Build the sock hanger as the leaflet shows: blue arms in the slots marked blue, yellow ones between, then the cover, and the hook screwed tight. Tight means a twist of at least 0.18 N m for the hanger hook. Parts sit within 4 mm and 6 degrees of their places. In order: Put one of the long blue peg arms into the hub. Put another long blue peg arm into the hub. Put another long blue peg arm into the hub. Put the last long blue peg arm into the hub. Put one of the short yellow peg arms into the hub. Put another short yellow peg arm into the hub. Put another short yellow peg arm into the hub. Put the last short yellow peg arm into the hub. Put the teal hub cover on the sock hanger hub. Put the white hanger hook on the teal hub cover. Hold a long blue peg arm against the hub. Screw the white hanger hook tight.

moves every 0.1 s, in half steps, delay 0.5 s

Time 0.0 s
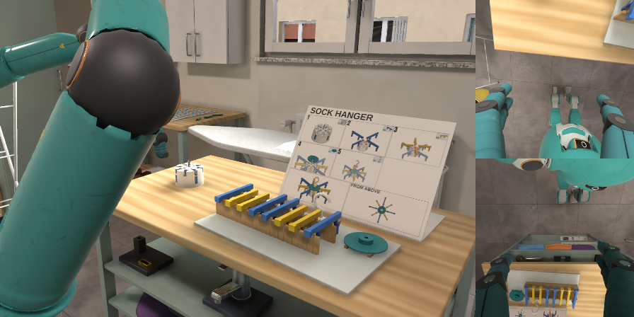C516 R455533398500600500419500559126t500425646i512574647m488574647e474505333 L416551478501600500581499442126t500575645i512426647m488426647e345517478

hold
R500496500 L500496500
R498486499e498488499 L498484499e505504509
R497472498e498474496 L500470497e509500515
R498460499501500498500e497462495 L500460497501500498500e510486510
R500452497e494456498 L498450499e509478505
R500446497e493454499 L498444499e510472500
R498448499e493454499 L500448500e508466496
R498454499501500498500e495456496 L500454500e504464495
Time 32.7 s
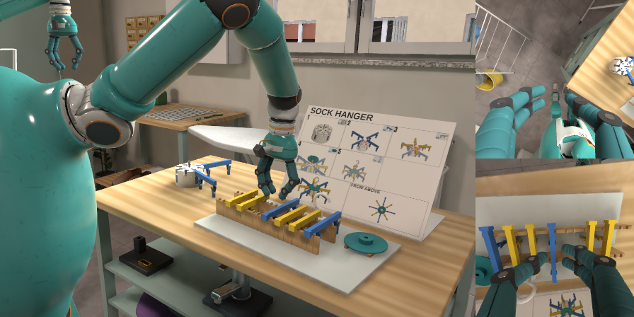C516 R522582464495600506428492569020t500481645i512519647m488518647e495479408 L363511562501600500599500485030t500524646i512477647m488477647e308486523

R500502500
R499508502
R500516503497502500500
R500524503
R499526502
R500522500
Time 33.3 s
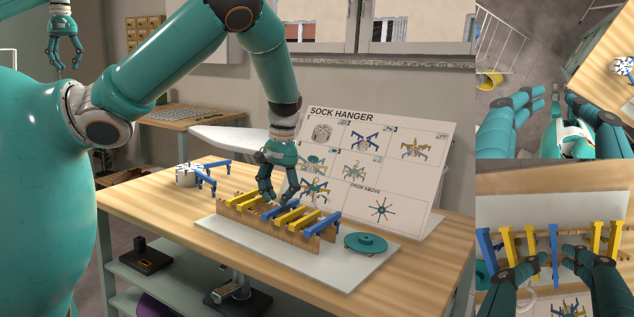C516 R522585464495600505428493569020t500481645i512519647m488518647e496480410 L363511562500600500599500485030t500524646i512477647m488477647e308486523

R500516500
R500508500
hold
hold
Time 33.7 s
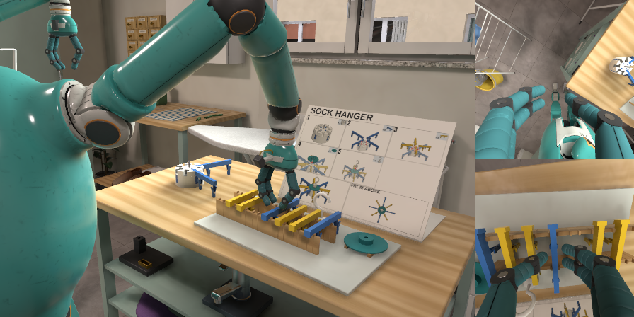C516 R522588465495600504428493570020t500481645i512519647m488518647e498482411 L363511562500600500599500485030t500524646i512477647m488477647e308486523

Rt500503500i500496500m500496500
Rt500504500i500495500m500495500
Ri500495500m500495500
Rt500504501i500495500m500495500
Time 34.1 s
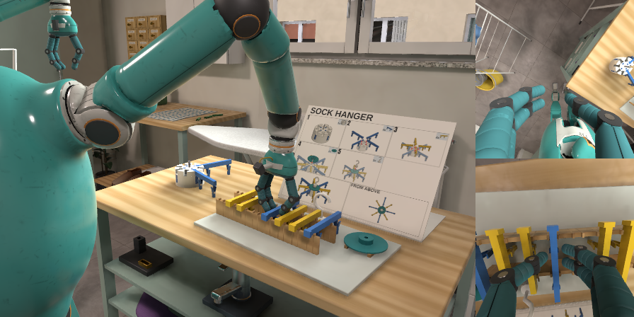C516 R522591465495600504428494570020t500481645i512519647m488518647e500483413 L363511562500600500599500485030t500524646i512477647m488477647e308486523

Rt500504501i500495500m500495500
Rt500504500i500495500m500495500
Rt500501500i500494500m500499500
Rt500506497i500496498m500496498
Rt500516493i500490495m500489495
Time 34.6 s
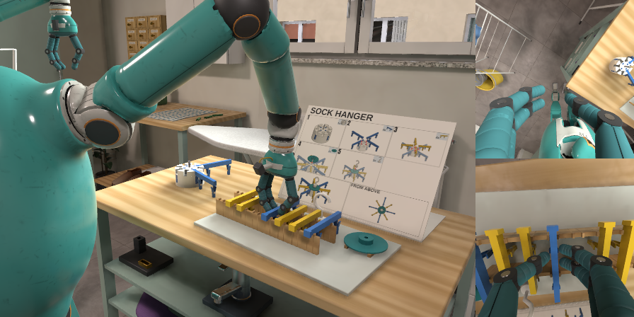C516 R522591465495600504428494570012t500484645i512514647m488514647e500483413 L363511562500600500599500485030t500524646i512477647m488477647e308486523

Rt500524487i500484491m500482491
Rt500525486i500482490m500481490
Ri500481491
Rm500481491
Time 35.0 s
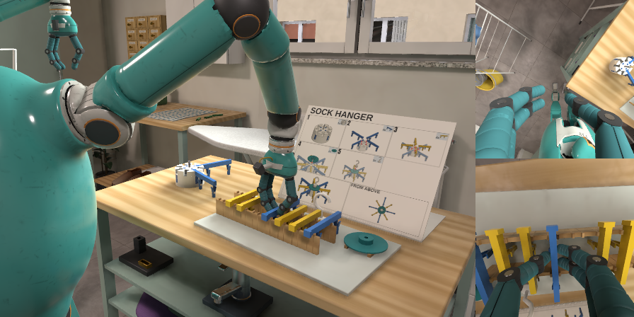C516 R522591465495600504428494570007t500486646i512510648m488511647e500483413 L363511562500600500599500485030t500524646i512477647m488477647e308486523

hold
Rt500523487
R500498500
R500490500
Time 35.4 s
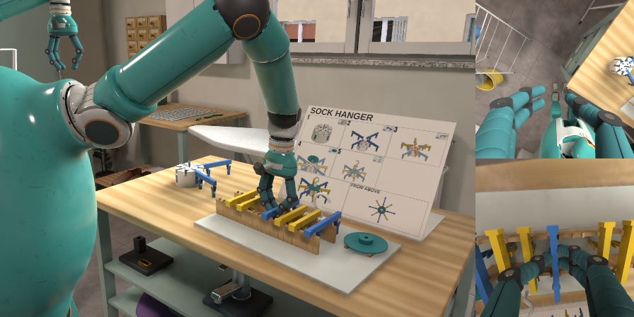C516 R522591465495600504428494570004t500489645i512510646m488510646e500483413 L363511562500600500599500485030t500524646i512477647m488477647e308486523

R500476500
R500448500e482486477
R500426500
R498418503500498500500
R492422511500494500500
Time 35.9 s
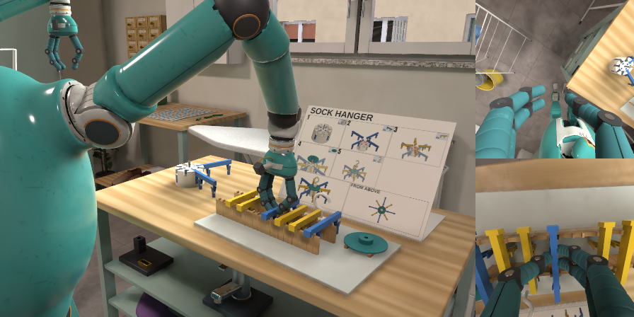C516 R522591465495600504429494570004t500489645i512510646m488510646e499483413 L363511562500600500599500485030t500524646i512477647m488477647e308486523

R476444537500486500500
R458470563500478500500
R439490587498470499500
R429498602500464500500e554548548
